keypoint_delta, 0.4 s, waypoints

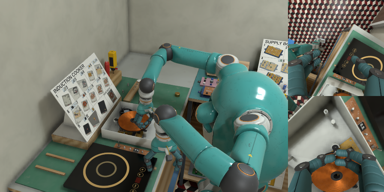R 4 902 1085, -5 100 -5, -79 -7 -60, 0, tips 0 -10 129, 12 8 131, -12 4 129. L 74 778 708, 1 100 0, -99 1 -12, 78, tips 0 48 146, 12 -47 147, -12 -47 147. Base. Camera 976, 0 55 83, 100 -1 0

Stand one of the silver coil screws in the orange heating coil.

R503509496t500501499i500497498m500500500 L500500500496500499504500501t500500500i500500500m500499500
